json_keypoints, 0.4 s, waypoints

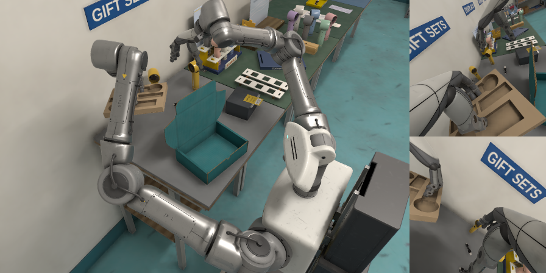R 618 -212 312, 0 0 -100, 100 0 0, 104, tips 9 -10 133, 25 112 135, 7 113 135, -11 113 131. L 658 12 290, -12 1 -99, -56 83 7, 49, tips 13 -18 134, 25 -83 135, 6 -84 136, -11 -82 132. Base. Camera -6 592 963, 39 -58 -71, -83 -56 0
{"right": {"points": [618.6, -211.8, 431.8, 556.4, -211.8, 312.0, 680.1, -211.8, 311.7], "thumb": [8.8, -10.0, 133.1], "index": [24.9, 112.2, 134.9], "middle": [6.5, 112.7, 135.3], "ring": [-11.4, 113.1, 131.3]}, "left": {"points": [672.3, 11.5, 409.2, 639.1, 41.0, 292.5, 677.9, -16.1, 287.6], "thumb": [13.3, -18.1, 133.9], "index": [25.1, -83.2, 135.2], "middle": [6.2, -83.8, 135.5], "ring": [-11.2, -82.3, 131.6]}, "base": [0.0, 0.0, 0.000]}

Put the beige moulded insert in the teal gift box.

{"right": {"points": [618.4, -211.6, 431.9, 556.3, -211.7, 312.0, 680.0, -211.8, 311.7]}, "left": {"points": [569.5, 20.4, 468.6, 536.3, 42.1, 352.1, 575.0, 3.9, 346.7], "thumb": [13.9, -23.4, 133.3], "index": [24.9, -79.9, 134.9], "middle": [6.2, -82.3, 135.3], "ring": [-11.2, -81.8, 131.5]}, "base": [0.0, -0.2, 0.000]}
